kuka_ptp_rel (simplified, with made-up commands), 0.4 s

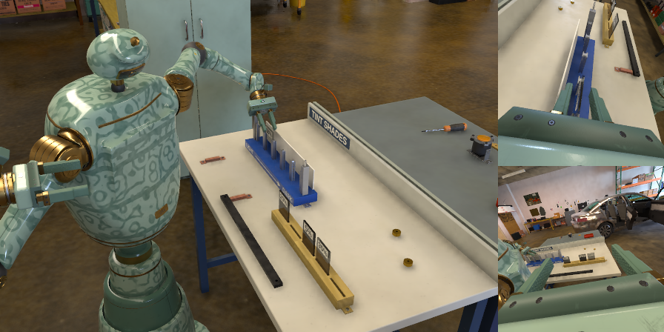R joints -3 48 74 132 -76 99 -47, 255 -349 478, 59 81 -7, 81 -58 3, 110. L joints 79 120 -114 78 -37 81 -141, 184 625 151, 61 -49 -62, -63 -78 -1, 32. Torso joints 390. Base. Camera 1016 -932 1025, -44 74 -51, 86 50 -2

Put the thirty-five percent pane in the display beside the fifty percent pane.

R: PTP_REL {A1 0.03, A2 0.07, A3 -0.16, A4 0.07, A5 -0.03, A6 -0.17, A7 0.12}
L: PTP_REL {A1 -5.29, A2 4.09, A3 10.76, A4 12.15, A5 -0.51, A6 -6.65, A7 11.35}
